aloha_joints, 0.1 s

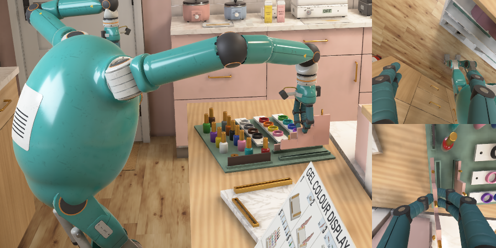R joints -54 134 62 71 119 -74 -63, 530 -457 117, 1 4 -100, 34 94 4, 2, tips 0 -7 145, 12 12 146, -12 12 146. L joints 121 125 -75 143 -60 95 -44, 265 350 217, 0 0 -100, 0 -100 0, 126, tips 0 75 145, 12 -74 147, -12 -74 147. Torso joints 414. Base. Camera -642 -1681 750, 49 80 -34, 85 -53 -4
[2.111, 2.177, -1.303, 2.489, -1.053, 1.665, -0.766, 1.00, 0.000, 0.075, 0.145, 0.012, -0.074, 0.147, -0.012, -0.074, 0.147, -0.950, 2.340, 1.087, 1.232, 2.084, -1.295, -1.101, 0.02, 0.000, -0.007, 0.145, 0.012, 0.012, 0.146, -0.012, 0.012, 0.146, 0.414, 0.000, 0.000, 0.000]

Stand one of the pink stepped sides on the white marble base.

[2.113, 2.179, -1.297, 2.488, -1.049, 1.669, -0.766, 1.00, 0.000, 0.075, 0.145, 0.012, -0.074, 0.147, -0.012, -0.074, 0.147, -0.856, 2.172, 1.045, 1.333, 2.033, -1.350, -1.148, 0.00, 0.000, 0.012, 0.134, 0.012, -0.005, 0.139, -0.012, -0.004, 0.139, 0.414, 0.000, 0.000, 0.000]
